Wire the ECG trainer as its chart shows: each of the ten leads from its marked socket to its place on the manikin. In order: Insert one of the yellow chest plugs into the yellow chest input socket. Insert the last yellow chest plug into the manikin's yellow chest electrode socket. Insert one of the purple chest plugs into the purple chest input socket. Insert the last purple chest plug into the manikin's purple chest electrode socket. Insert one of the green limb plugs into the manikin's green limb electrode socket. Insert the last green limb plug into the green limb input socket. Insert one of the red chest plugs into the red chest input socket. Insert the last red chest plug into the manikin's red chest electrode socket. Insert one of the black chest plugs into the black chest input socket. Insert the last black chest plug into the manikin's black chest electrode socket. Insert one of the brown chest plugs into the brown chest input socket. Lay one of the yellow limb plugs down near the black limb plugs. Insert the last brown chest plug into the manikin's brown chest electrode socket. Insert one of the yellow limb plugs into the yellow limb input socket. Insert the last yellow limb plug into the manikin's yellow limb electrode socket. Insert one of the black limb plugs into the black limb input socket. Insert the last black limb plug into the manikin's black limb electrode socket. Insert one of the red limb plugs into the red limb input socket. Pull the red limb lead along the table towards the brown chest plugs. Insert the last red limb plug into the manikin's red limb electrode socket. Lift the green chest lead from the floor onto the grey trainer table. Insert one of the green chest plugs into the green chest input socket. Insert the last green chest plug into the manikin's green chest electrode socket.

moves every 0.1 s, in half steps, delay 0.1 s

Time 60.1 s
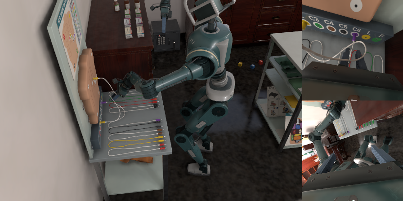C543 R503711644490580441502559580110e567667723 L424796583433574493490500600020e481728519

L633486506496498498500e507498486
L631488501496498498500e505500489
L634490495495496497500
L636496487494494499500
L631506480494492499521
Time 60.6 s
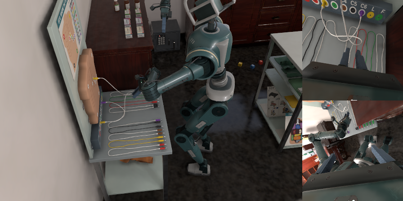C543 R503711644490580441502559580110e567667723 L462793581434574488487504599020e483729517

L615534466496484500500
L600564451497478501500
L578580434501474503500
L562578417503474504500
L556564405504476504500
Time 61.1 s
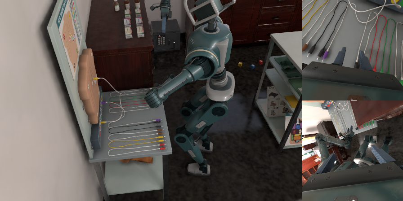C543 R503711644490580441502559580110e567667723 L483807567436573476469504595041e489743515

L556546405504480504500e545510442
L554510422505484503500e537494447
L548480444504490502500e536490451
L531486469e531500464
L513508487e521510486
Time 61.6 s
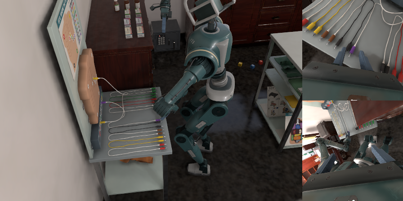C543 R503711644490580441502559580110e567667723 L495810549437572471458499591041e499744502

L502514496e508510497
Le502504501
hold
hold
hold
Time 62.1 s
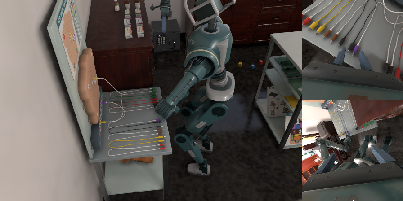C543 R503711644490580441502559580110e567667723 L495812549437572471458500591041e500745502

hold
hold
L491496504503496499500
L477498511508492497500
L448526519518482495500
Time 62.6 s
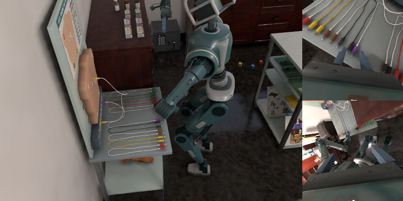C543 R503711644490580441502559580110e567667723 L493811550438573471455498589041e500744501

L426552523529470492500
L426526514540454486500
L430504497551438483500
L498506499501500498500
hold
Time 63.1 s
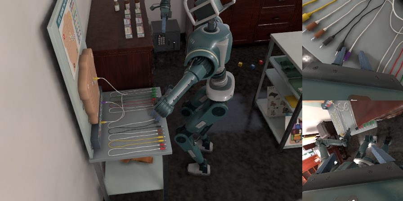C543 R503711644490580441502559580110e567667723 L484816553448580471440490579041e499742501

hold
hold
hold
hold
hold
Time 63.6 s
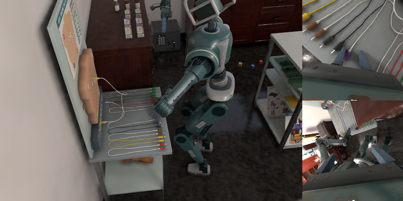C543 R503711644490580441502559580110e567667723 L484816553448580471440490579041e499742501

hold
hold
hold
hold
L500486500
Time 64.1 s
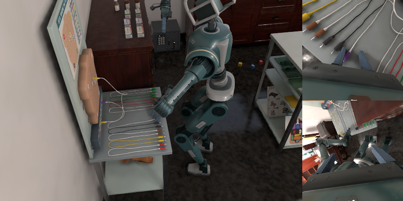C543 R503711644490580441502559580110e567667723 L484816553448580471440490579041e499742501

L497468501502500501500
L481448506509492500500
L466442510518480495500
L462448508530458488500
L471462499542436483500
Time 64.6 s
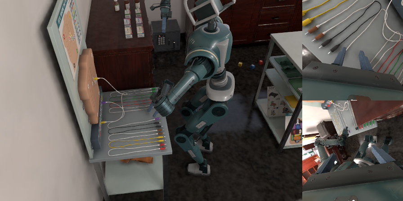C543 R503711644490580441502559580110e567667723 L478803555459587475423482562041e500735497

L496480489546420478500
L522492482543414477500
L534488481536410473500
L532478485529408470500e527468473
L523480489521408466500
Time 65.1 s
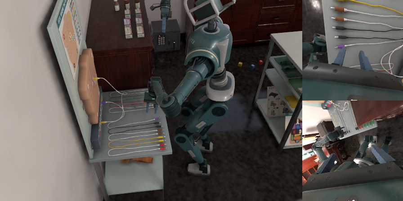C543 R503711644490580441502559580110e567667723 L483799551497599487402495481041e508728489

L517488493513408464500
L512498495505408462500
L507502495498410459500
L504506497491410455500
L501510498483410454500
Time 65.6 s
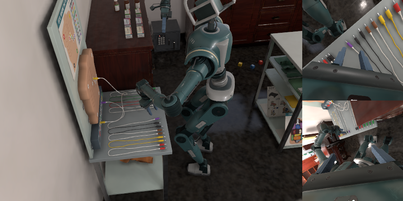C543 R503711644490580441502559580110e567667723 L485799550539592502453521415041e507728489

L499518497475414452500
L499526497470422452500
L499540497469434454500e467528535
L497550496472450462500
L496546498483472480500
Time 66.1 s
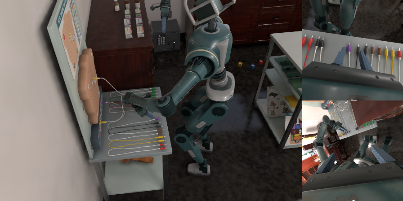C543 R503711644490580441502559580110e567667723 L485806549566574512513504401041e500735497

L500538500493490492500
L501522498
hold
hold
hold
L508500511499496502479
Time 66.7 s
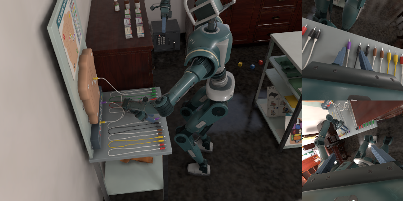C543 R503711644490580441502559580110e567667723 L485812549568572512517501402041e499738499

L517502520499492502500
L522504520500492500500
L517504515500494500500
L511504510500494500500
L506506505
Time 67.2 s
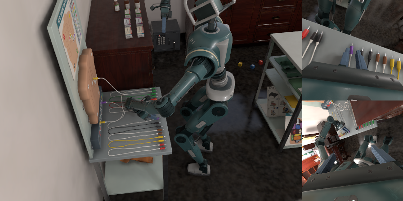C543 R503711644490580441502559580110e567667723 L489812553567572516523500403020e500738498

L507512504
L510518503
L506520501
L502518501
hold
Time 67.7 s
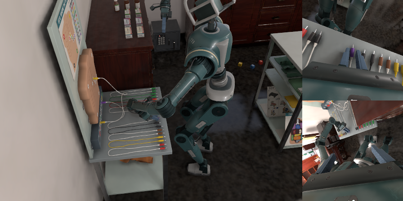C543 R503711644490580441502559580110e567667723 L490816553567572516524500403020e500740498

L500504500
hold
hold
L500504500502500501480
hold
hold
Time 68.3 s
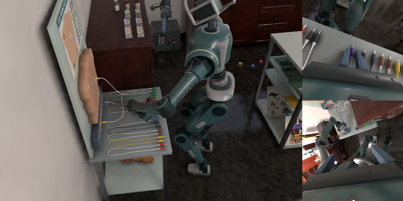C543 R503711643490580441502559580110e567667723 L491816553567572517524500403011e501740498

hold
L497492505
L496472504501500503500
R500500500 L495438502504504506500
L492408503509514513500
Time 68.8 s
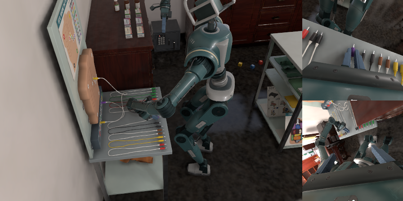C543 R503711644490580441502559580110e567667723 L490810554566573517523502403011e501737496

L490396506520528523500
L488398512529542532500
L488408516533556537500
L486420520533564541500e505462489
L482432522530570544500e501468494
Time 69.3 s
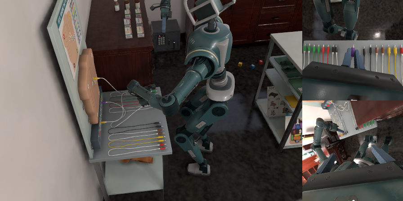C543 R503711644490580441502559580110e567667723 L486784557545588513471528408011e505726490

L479440525527574545500
L475446528522580545500
L472452529518582545500
L471458532512582544500
L471462532508580542500
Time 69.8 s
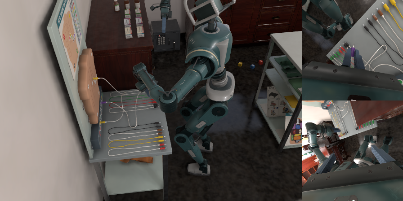C543 R503711644490580441502559580110e567667723 L479771565514599508410516460011e503723492

L468464533502580541500
L463466533496582540500
L460468536489582539500
L457470537485582539500e464486536
L454470538479582539500
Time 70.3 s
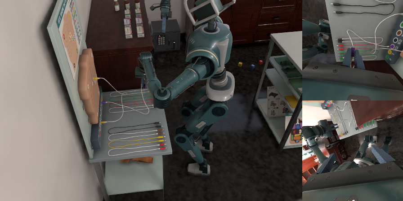C543 R503711644490580441502559580110e567667723 L470763573485599503405485525011e495721499

L450470538474580539500
L446474538469578536500
L440472540464576536500
L432474538460572536500
L424476536455566536500
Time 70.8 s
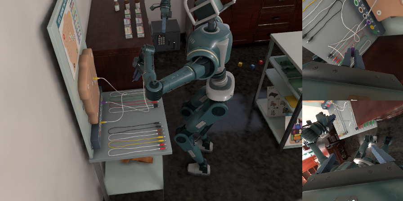C543 R503711644490580441502559580110e567667723 L453755584450587497459480589011e485717510

L410480533456558534500e474480539
L396484529461546530500e480482537
L382488517471532523500e485484530
L374494507484516514500
L378496498496506507500
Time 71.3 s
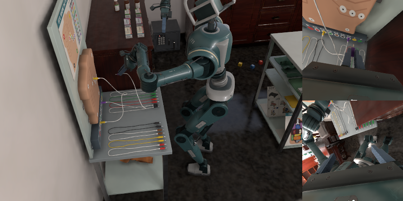C543 R503711644490580441502559580110e567667723 L423752590432573493490501600011e480713520

L394500494
L423500493
L450500493
L473500496
L490502497
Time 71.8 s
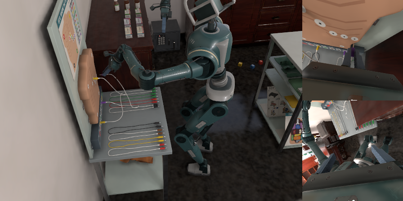C543 R503711644490580441502559580110e567667723 L408752589432573494491500600011e478714524

L498502499
hold
hold
hold
hold
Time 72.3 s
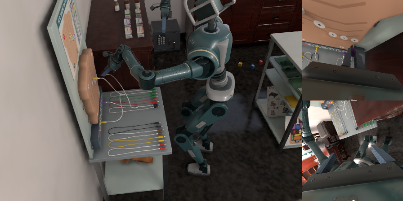C543 R503711644490580441502559580110e567667723 L408752589432573494491499600011e478714524

L496502500498500499500
L491502500
L488504501
L487502498
L489502499
L489500499
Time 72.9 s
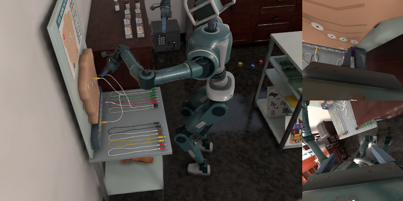C543 R503711644490580441502559580110e567667723 L405753588432573494491500600011e478714525

L489500499
L489500499
L487500498
L486498497
L486498497
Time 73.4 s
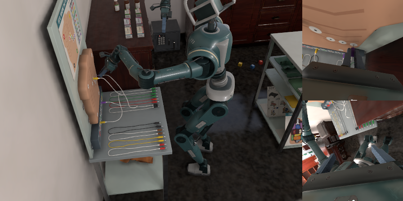C543 R503711644490580441502559580110e567667723 L403753588433574494491500600011e477715527

L484500496
L484500496
L479500496
L477500497
L477500497
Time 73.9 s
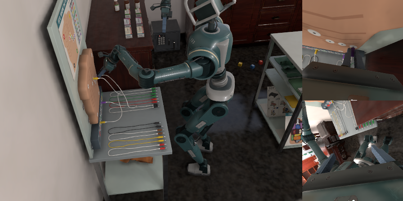C543 R504711644490580441502559580110e567667723 L401753588433574494491500600011e477715528

L481500497
hold
L486500497
L490500497
L495500497
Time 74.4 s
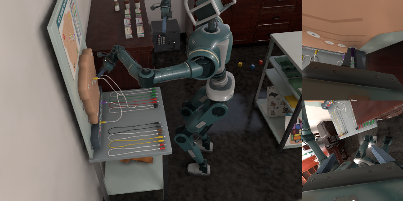C543 R503711644490580441502559580110e567667723 L401753588434575494491500600011e477715528

L500500500
L503500499
hold
hold
L503498499500498500510
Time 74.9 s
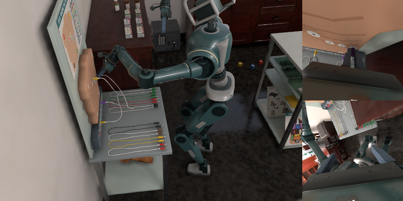C543 R503711644490580441502559580110e567667723 L401753588432573494491500600011e477715527

L503498499500498500508
hold
hold
L502498501
L510486503
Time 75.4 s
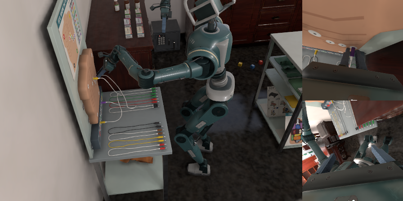C543 R503711644490580441502559580110e567667723 L401752588432573493490500600019e477715527

L522472504
L550474507
L577484507
L606494510e512490472
L627502514502498496500e511494474
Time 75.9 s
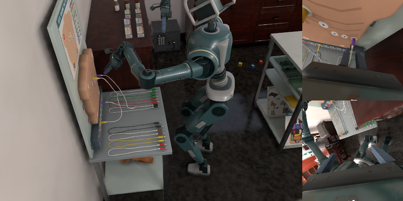C543 R503711644490580441502559580110e567667723 L417747590432573493490500600019e479712522

L634518518511488487500e504500491
L628530517522476478500
L613542516533460470500
L598550515539444466500
L582556514541432462500
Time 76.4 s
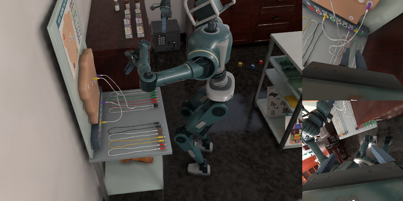C543 R503711644490580441502559580110e567668723 L451757594452587495456481588019e479716521

L572558516539426461500
L561556512535420461500
L555556514531416460500
L551556514525414459500
L546556516518412460500
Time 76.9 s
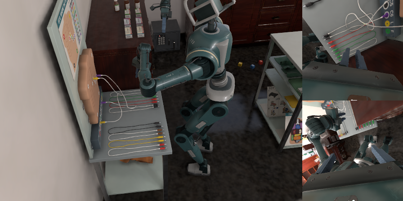C543 R503711644490580441502559580110e567667723 L466771597488599498404489527019e480729524

L543556517511410461500e505540512
L539554515504410460500
L535552515496410458500
L532552516490412457521
L530552517483412458500
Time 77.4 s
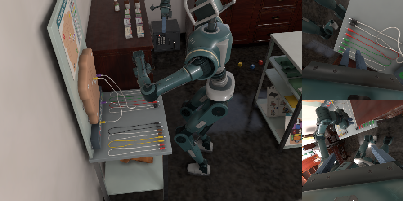C543 R503711644490580441502559580110e567667723 L476785601526596502418523448026e481740528

L525552517478412458500
L521552517472416457500
L519556516466418456500
L515558514461426458500e505528534
L512560512458432459500
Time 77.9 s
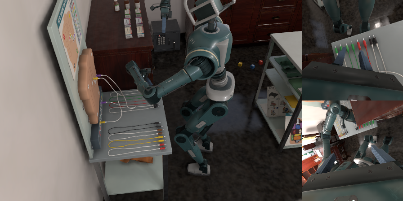C543 R503711644490580441502559580110e567667723 L481798605556583505478521405040e483750535

L506560510462446468500
L504560506470460476500
L501546503484480488500
L500532500496492496500
L501516498
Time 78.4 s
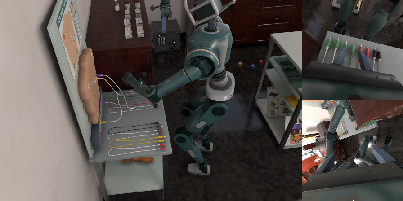C543 R503711644490580441502559580110e567667723 L482811607569572507510500401040e485756542

L500504500499500502500
L498500499
hold
L501500498500500500479
L509502500500502500500
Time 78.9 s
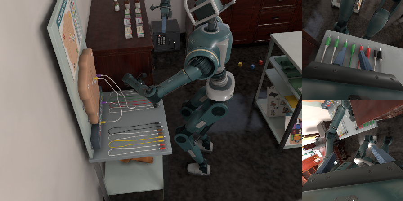C543 R503711644490580441502559580110e567667723 L482812607569572507511499401038e485756542

L518504500503504499500
L518506500
L512508499500502500500
L509514500
L511518501
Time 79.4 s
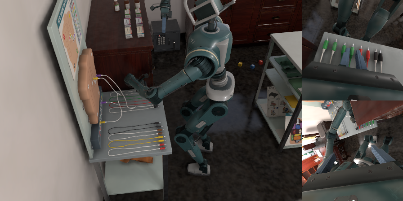C543 R503711644490580441502559580110e567667723 L485814607569572506508500400019e487757542

L507520499
L503518499
hold
hold
hold
L500506500500500500481
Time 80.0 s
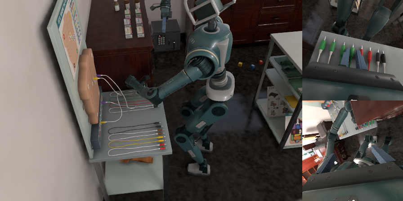C543 R503711644490580441502559580110e567667723 L486816607569572506508500400019e487758542

hold
hold
hold
L502502501
L498482499502500501500
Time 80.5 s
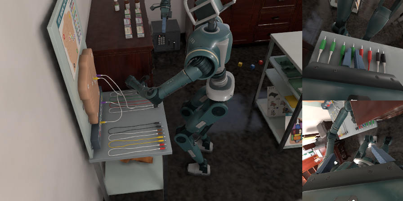C543 R503711644490580441502559580110e567667723 L486816607569572506508500400011e487758542

L494454495504504502500
L480416481511514510500
L470394467520526519500e480448450
L457388456531540527500e479438443
L453398450535552533500e485436445
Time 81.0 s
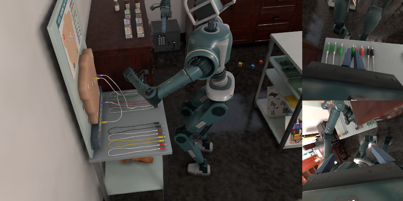C543 R503711644490580441502559580110e567667723 L480796600560580505490514402011e484749532

L452408449534560535500e488428447
L453416450531564536500e494430450
L452418449528568538500e499434453
L453422450523568538500e503432454
L454422453519572538500e507440459
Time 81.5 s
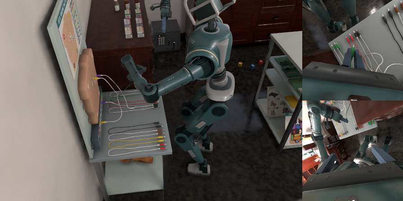C543 R503711644490580441502559580110e567667723 L467773587532595502431525432011e482730519

L456422454515574537500e512450463
L455420455510576538500e513442464
L455420455505578538500e515442465
L458416459499578538500e515450470
L461416463494576535500
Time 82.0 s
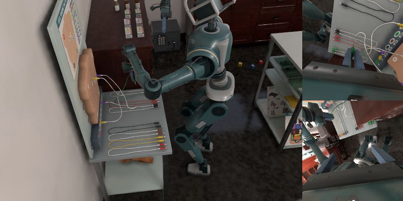C543 R503711644490580441502559580110e567667723 L455752575499600500400499495011e486716509

L462410463488578537500e519450476
L464406464484576537500e521448477
L468400466478576536500e518456482
L470396470473574536500e515464487
L474392471470570534500e520454487
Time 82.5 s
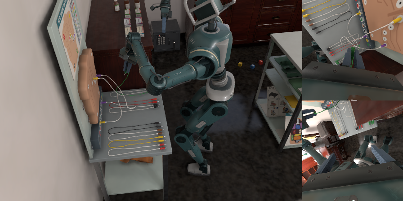C543 R503711644490580441502559580110e567667723 L445724566463593496430474567011e491705504

L478390473467564530500e521448490
L482380478465560530500e517448497
L489376481464556527500e521442497
L497368483465548525500e526434502
L505360485468540524500e530426506
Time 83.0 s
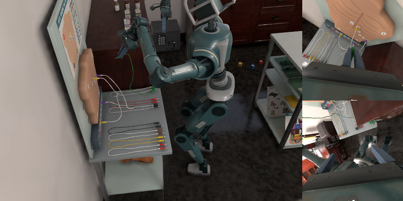C543 R503711644490580441502559580110e567667723 L442691560439579495478489597011e497689503

L515358487474528521500e537420512
L523354489479520519500e544416515
L534352490487512527500e544428515
L540358491493504537500e537448512
L547364490496500545500e535460506
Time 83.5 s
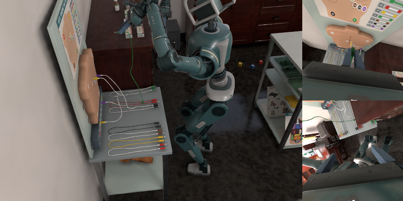C543 R503711644490580441502559580110e567667723 L449656558423563493491500600011e507671506

L552374490496498545500e536468500
L544406493497500538500
L531442495498500526500
L513498497501500503500
L499546502503500481500
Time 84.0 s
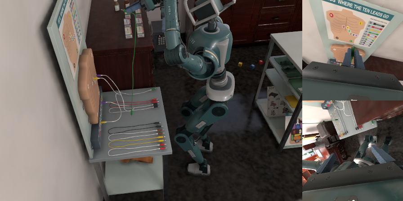C543 R503711644490580441502559580110e567667723 L459638556410543492491499600011e513666506

L486590511503500463500
L479620519503500454500e482518496
L471636526504500455500e486520493
L469642531505500462500e478530491
L468646533504500475500e470542489
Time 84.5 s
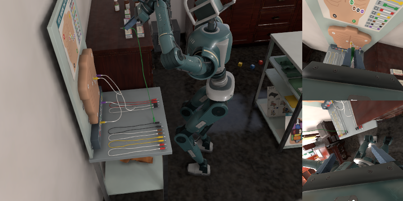C543 R503711644490580441502559580110e567667723 L453667561429570493491500600011e507672504

L467646535e470548488
L468644533500500496500e475548488
L471640532e475544492
L470644530e473546496
L469646527e468552502
